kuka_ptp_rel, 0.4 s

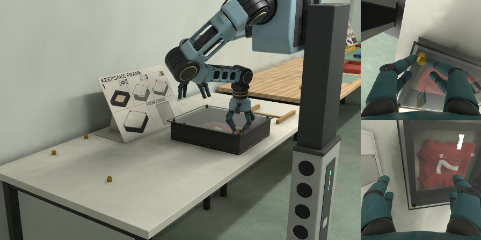R joints 65 20 -87 68 78 -82 -132, 489 -99 972, -16 0 -99, -99 0 16, 112, tips 18 -66 131, 19 66 131, -19 66 131, -19 -66 131. L joints 47 28 -111 121 28 -72 -52, 196 19 907, 6 -16 -99, 94 35 0, 17, tips 13 19 132, 19 -14 132, -19 -26 131, -19 26 131. Torso joints 893. Base. Camera -553 1505 1446, 55 -78 -30, -82 -57 0

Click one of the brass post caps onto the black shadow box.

R: PTP_REL {A1 0.00, A2 0.20, A3 -0.02, A4 0.49, A5 -0.07, A6 -0.01, A7 0.29}
L: PTP_REL {A1 -0.09, A2 0.01, A3 -0.09, A4 0.13, A5 -0.24, A6 -0.10, A7 0.15}
L: GRIP(33.3)
L: SET_thumb({thumb_x 1.3, thumb_y -3.6, thumb_z 0.9})
L: SET_index({index_x 0.0, index_y -8.1, index_z -1.7})
